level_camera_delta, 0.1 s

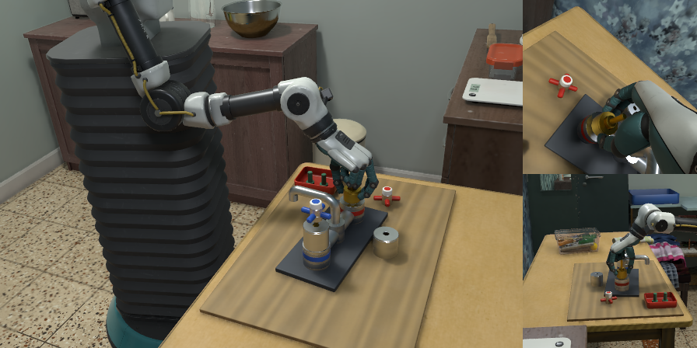R 150 592 939, 0 100 1, 90 1 -43, 30, tips 14 25 124, 24 70 125, 6 69 125, -10 40 58, -21 40 53. Base. Camera 682, -3 50 87, 100 7 0

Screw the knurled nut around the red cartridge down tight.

R500500501499556501485t502515496i499492498m500493497r500500499l500501499 B500500500
